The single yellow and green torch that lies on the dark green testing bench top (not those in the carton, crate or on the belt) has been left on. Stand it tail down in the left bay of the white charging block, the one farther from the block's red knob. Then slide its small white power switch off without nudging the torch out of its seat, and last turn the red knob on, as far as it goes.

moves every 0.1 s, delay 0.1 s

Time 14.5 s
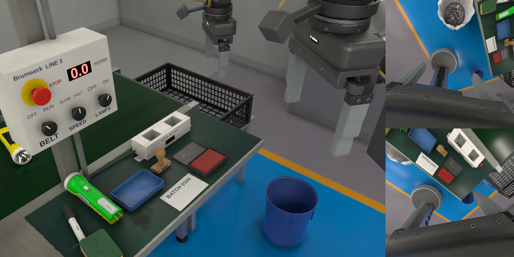C536 R515603461500600500476500597110e569520489 L540566344500600500476500597110e595489298

hold
R500497500 L500497500
R500490500e500491500 L500490500e500491500
R500481500e500482500 L500481500e500482500
R501475499e500475500 L501475500e501476500
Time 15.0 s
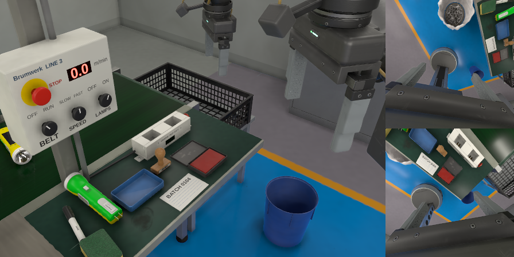C536 R515600461500600500476500597110e569519489 L539563344500600500476500597110e595488298

R501475499e501476499 L501475499e501476500
R501478500e500477500 L500478499e500477500
R500485500e499483501 L500485499e498481499
L500494500
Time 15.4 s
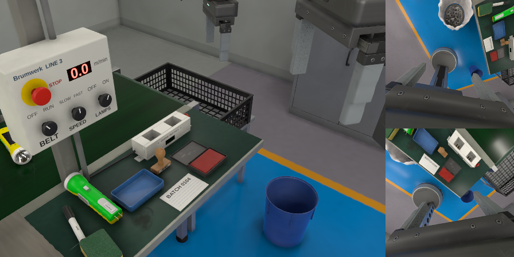C536 R515591461500600500476500597110e569509489 L540553344500600500476500597110e595478298

hold
hold
hold
hold
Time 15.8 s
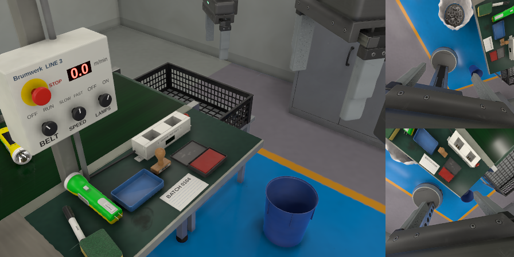C536 R515591461500600500476500597110e569508489 L540553344500600500476500597110e595476298

R496507499499500504500e503503504
R492517498498500508500e506508509
R487529498497500513500e507521518
R484536498496500517500
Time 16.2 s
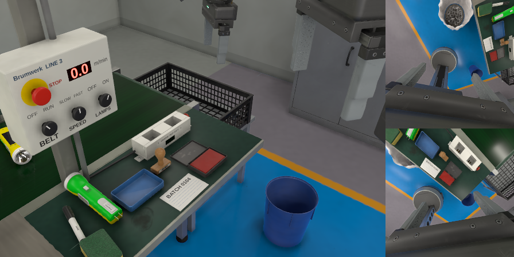C536 R513595461493600498476500597110e570509491 L540553343500600500476500597110e595476298

R482540496495500519500
R481542496495500520500
R480542496495500520500
R480542495495500521500
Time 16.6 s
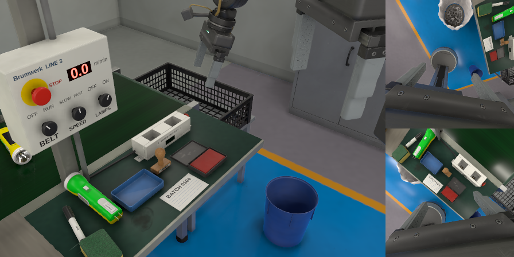C536 R506609460471596493476500597110e572526502 L540553344500600500476500597110e595476298

R477543492495501521500
R474544489496503520460
R470544487497506518460
R467543483497509516460
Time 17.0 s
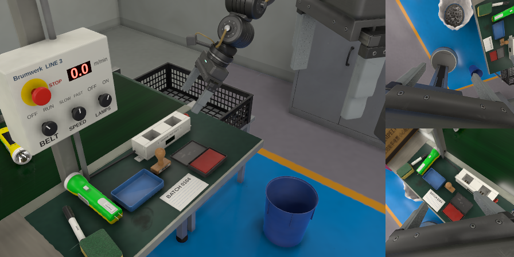C536 R496628456444582487478500598109e575552510 L540553344500600500476500597110e595476298

R463541478497512512460
R461536475498515508473
R459531471499517503500
R459528468499519500500
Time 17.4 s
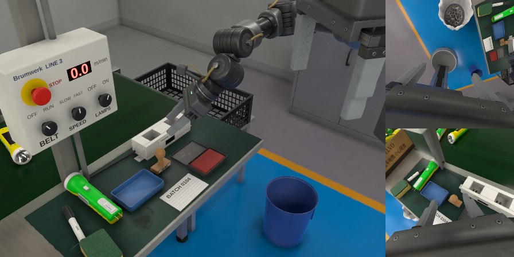C536 R481644448431572495495502600062e568584505 L540553344500600500476500597110e595476298

R458524465499520498500
R459521464500520496500
R459519464500520495500
R459519464499520495500
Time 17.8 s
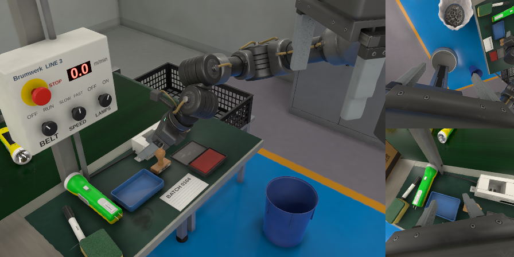C536 R465653434435575512521503598062e548609482 L540553344500600500476500597110e595476298

R460520464499521495500e455507427
R461520464499521495500
R463519466500520495500
R466519469499518495500
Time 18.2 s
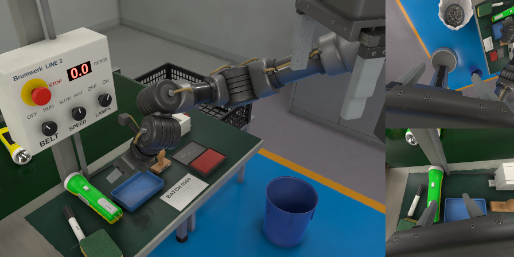C536 R449661419445579528548502588062e529613453 L540553344500600500476500597110e595476298

R473515475499514496500
R480510482499511498500
R490505491
R497502498500502500500
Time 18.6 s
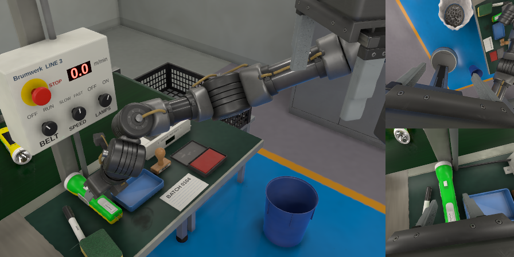C536 R439666410455582536563500577062e520608432 L539553343500600500476500597110e595476298

hold
hold
hold
R495509502
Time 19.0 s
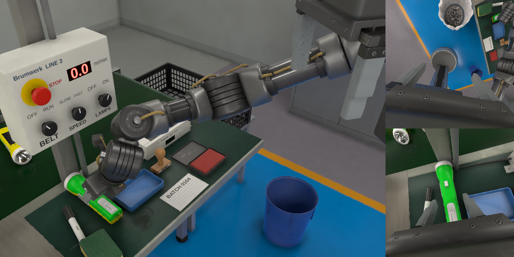C536 R439667410455582537564500577062e519607430 L540553344500600500476500597110e595476298

R490517505
R487522509
R487521510
R488520509
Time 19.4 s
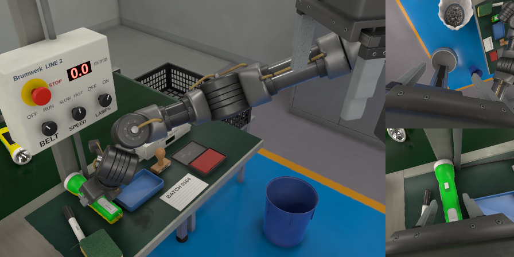C536 R435673412456582537564500577062e519606429 L540553344500600500476500597110e595476298

R490518508
R494511505
hold
hold
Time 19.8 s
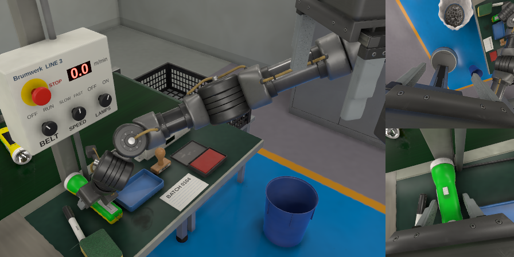C536 R432679415456582537564500577062e518606425 L540553343500600500476500597110e595476298

R500500500500500500473
R500500500
hold
hold
hold
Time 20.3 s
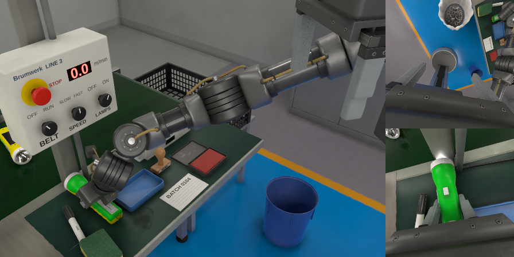C536 R432679415456582537564500577041e518606425 L540553344500600500476500597110e595476298

hold
R501498499
R503489498500500500490
R506479494500499500500e499496513
R515470486499495500500
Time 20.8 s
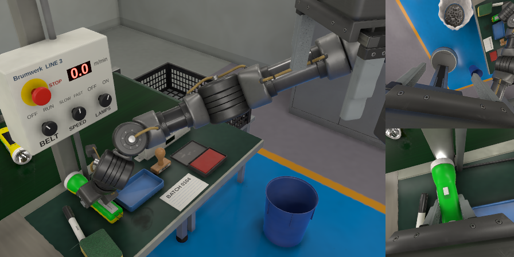C536 R432677414455582537564500577041e518606426 L539553344500600500476500597110e595476298

R525467480500489500500
R529474483500484500500
R528483490501481500500
R525493499500480499500
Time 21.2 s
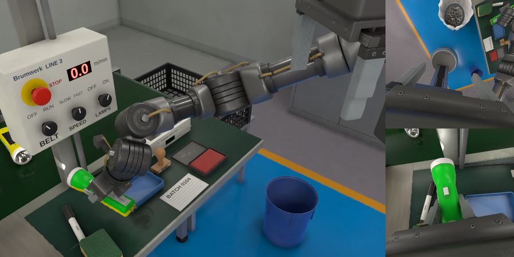C536 R442666408450582528550501587041e521608435 L540553343500600500476500597110e595476298

R523499503500479499500
R522502505500479499500
R522502505500479500500e516498540
R523501504500479500500
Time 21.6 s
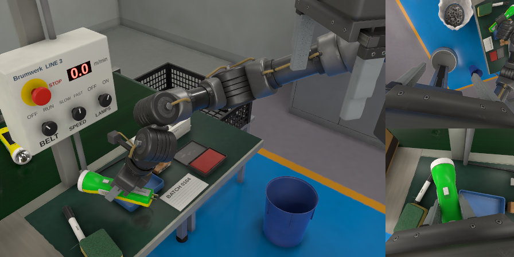C536 R451665409444582514524500597041e527612449 L539553344500600500476500597110e595476298

R523501505500479500500
R523501504500479500500
R522501505500479500500
R522500505500479500500
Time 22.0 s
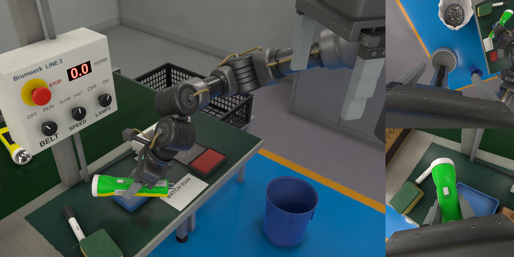C536 R459665410442581497495500600041e534610465 L540553344500600500476500597110e595476298

R523501505500479500500
R523501504500480500500
R523501504500480500500
R524501505500479500500
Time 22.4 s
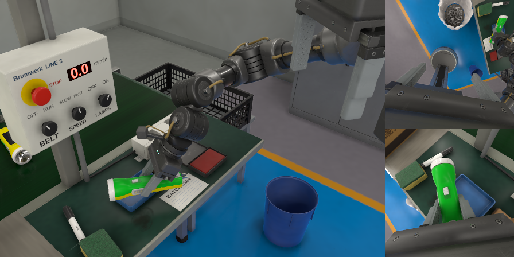C536 R468666412445581482468500595041e541607477 L540553344500600500476500597110e595476298

R525503504500479500500
R525508503499479500500
R526513502500480500500
R525516501500480500500
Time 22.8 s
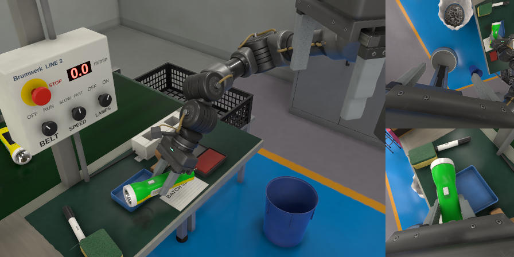C536 R478668414453581466442500581041e548604486 L540553344500600500476500597110e595476298

R524516500500482500500
R520514500500486500500
R515510500500490500500
R507505500500494500500
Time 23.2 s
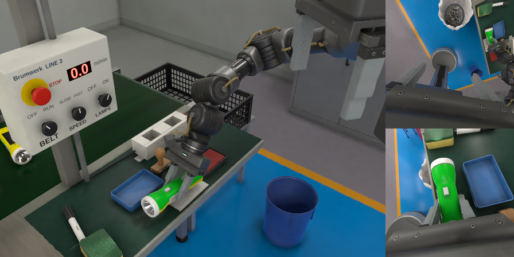C536 R487674414461581457425499566041e554603490 L540553344500600500476500597110e595476298

hold
hold
hold
R501503500
R501507500
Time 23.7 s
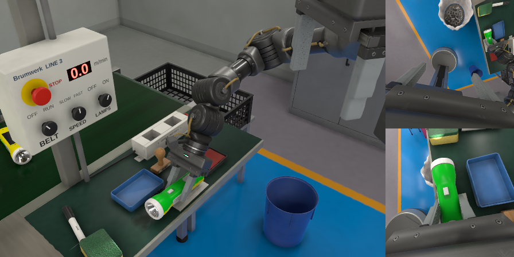C536 R488675414463581455423500563041e554603491 L540553344500600500476500597110e595476298

R501510500
R500509499500500500519
R500506499
hold
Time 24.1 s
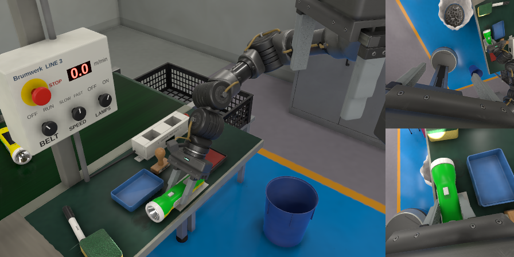C536 R488678414463581455423500563041e555604490 L540553344500600500476500597110e595476298

hold
hold
hold
R500500500500500499500
R500500500503500497500
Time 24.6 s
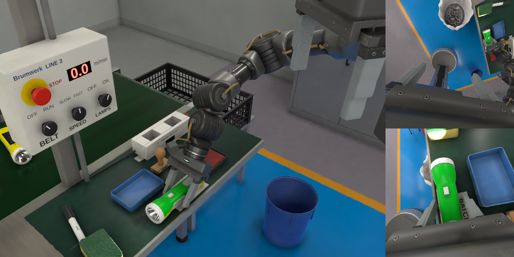C536 R488679414463581455423500563060e555605490 L540553344500600500476500597110e595476298

R500501500506500495500
R501501500510500492500
R501502500513500490500
R501501500515500488500e467496474
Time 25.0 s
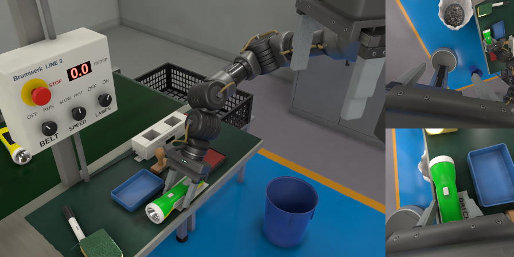C536 R489680414468587461423500563060e550605487 L540553344500600500476500597110e595476298

R501502501515500487500
R501501502516501487500
R501501502516500487500e464492463
R501500501516500487500e463488460
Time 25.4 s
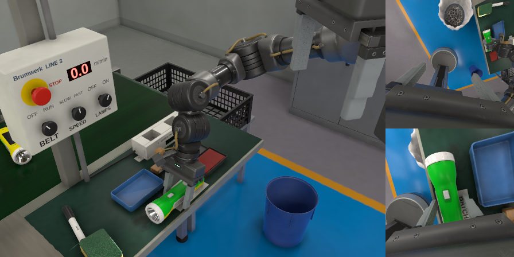C536 R489680415483596479423500563060e538604476 L540553344500600500476500597110e595476298

R501500501516500486500e463482458
R503500500516500486500e463475456
R502499502517500487500e463467454
R501499502516500488500e467469451
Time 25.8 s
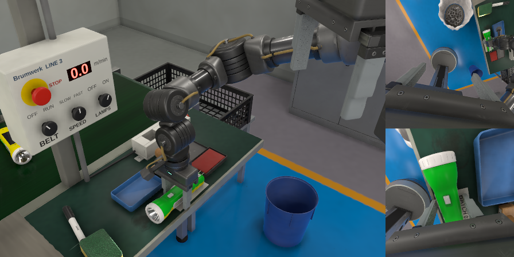C536 R489681415499600498423501563060e524597460 L540553344500600500476500597110e595476298

R500498503515500489500e474474451
R501498502511500491500e482481459
R501498501508500493500
R500499501e493495481
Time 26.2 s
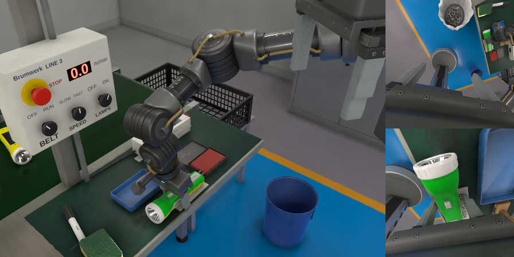C536 R490680416516597520423500563060e513586442 L540553343500600500476500597110e595476298

R500499500502500499500e497497492
hold
hold
hold
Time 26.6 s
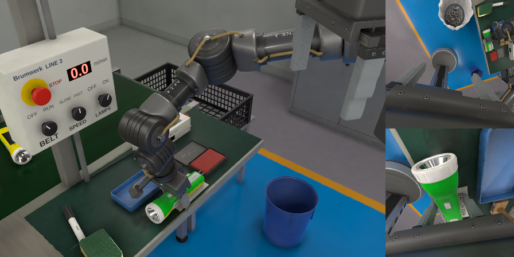C536 R490680416519595524423500563060e512585437 L540553344500600500476500597110e595476298

R500500500500500500475
hold
hold
hold
hold
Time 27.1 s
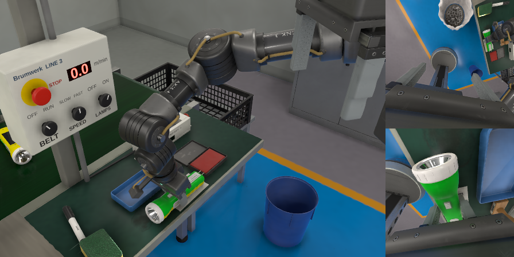C536 R490680416519595524423500563041e512585437 L540553344500600500476500597110e595476298

hold
R500496499498500501500
R500490499496500504490e500486516
R498481499492500507500e502475530
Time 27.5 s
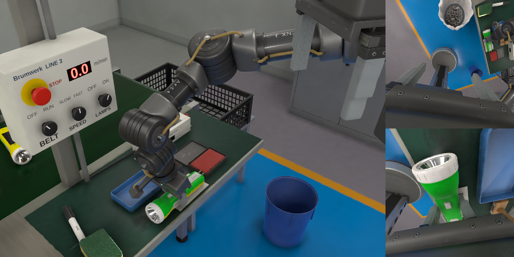C536 R490680416519595523423500563041e512585438 L540553343500600500476500597110e595476298

R498473498489501510500e505466539
R499469502488503512500e510466546
R500470507489506514500e515471548
R500474513491508515500
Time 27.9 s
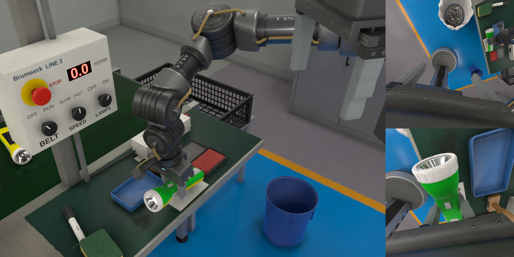C536 R489670416507599511424498565041e514573452 L540553344500600500476500597110e595476298

R500475516493510516500
R500476517494511516500
R500476517494511516500
R501477517494511516500
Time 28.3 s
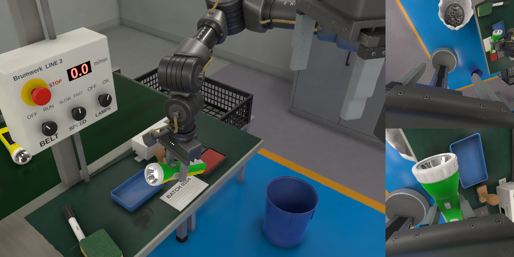C536 R489660422486599501434490574041e523567471 L540553344500600500476500597110e595476298

R501477518494511516500
R500476518494511516500
R500475519494511516500
R500475519494511516500
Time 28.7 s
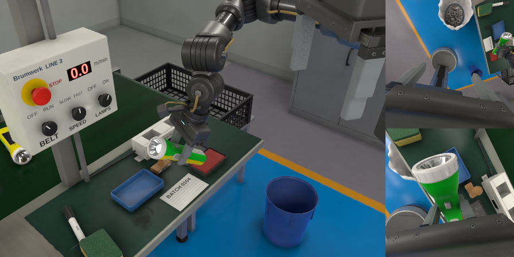C536 R489651429464593497449483585041e534565485 L540553344500600500476500597110e595476298

R501475519494511516500
R500476519494511516500
R500477520494511516500
R497479521495512515500
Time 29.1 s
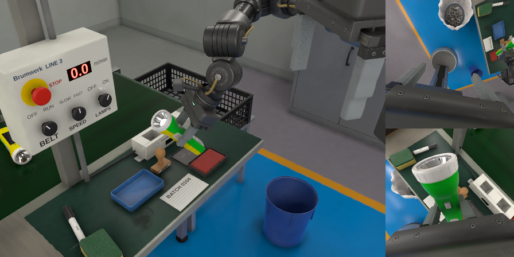C536 R489642435446584496465482592041e546565496 L540553344500600500476500597110e595476298

R495482522496513514500
R491487523497514514500
R487492524498515513500
R484495526498517512500
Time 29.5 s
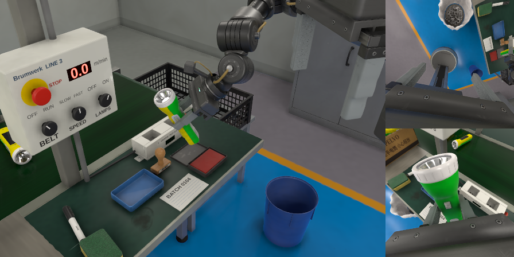C536 R487634445428569503487483598041e556566502 L540553344500600500476500597110e595476298

R482498527498517511500
R482500526499517510500
R482501527500518510500
R481500526499518510500
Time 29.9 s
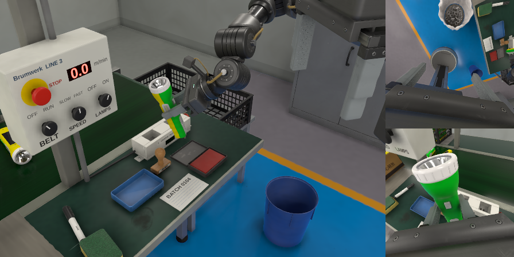C536 R480633456421558519513486598041e557568503 L540553344500600500476500597110e595476298

R481500527499518510500
R482501526499517511500
R483503525500517511500e482511487
R483507523500517510500e482519485
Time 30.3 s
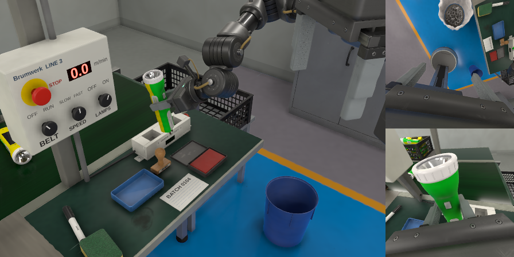C536 R472633466420547538538491592041e551570499 L540553344500600500476500597110e595476298

R484513520499516509500e486524485
R487517517499515508500e490524488
R490514512500511506500e492519490
R494508506500507504500
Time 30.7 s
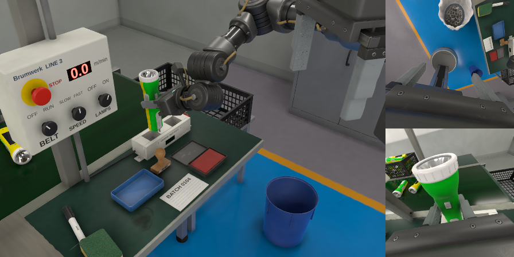C536 R467637474425539553557497582041e545578494 L540553344500600500476500597110e595476298

R498504502
hold
hold
hold
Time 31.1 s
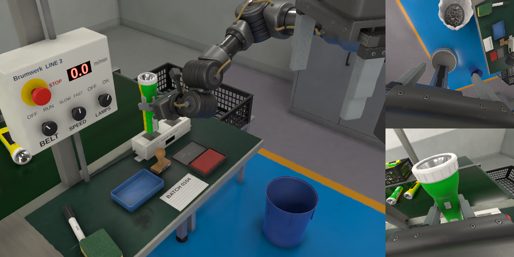C536 R464641477428535560564500577041e544581492 L540553344500600500476500597110e595476298

hold
R499502500
R499504499
R499505498
R499505499
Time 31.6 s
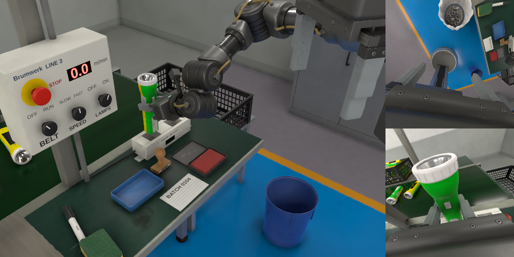C536 R464641476428535560564500577041e543581491 L540553344500600500476500597110e595476298

R498505499
R499505499e499499499
R500506499
R501506500
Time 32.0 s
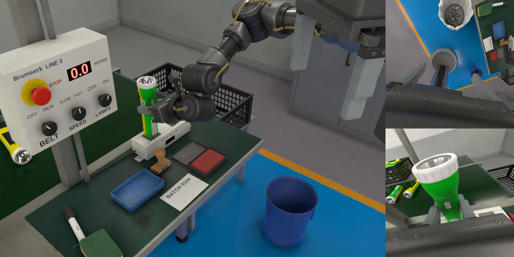C536 R463644476428535559564500577041e542581490 L540553344500600500476500597110e595476298

R500505499
R500506500
R500506500
R500506500
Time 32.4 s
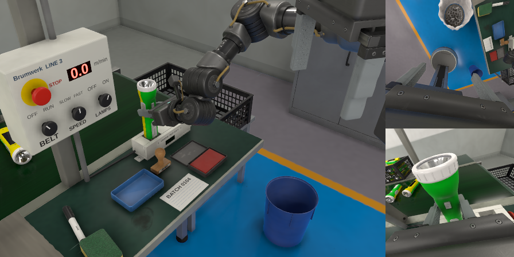C536 R463646476428535560564500577041e541580489 L540553344500600500476500597110e595476298

R500505499
R501506499e500502500
R501505499
R501506501
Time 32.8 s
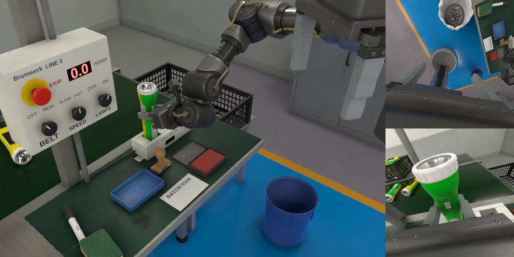C536 R463649476428535559563500577041e540580488 L540553344500600500476500597110e595476298

R500505500
R500506500
R500506500
R500505500
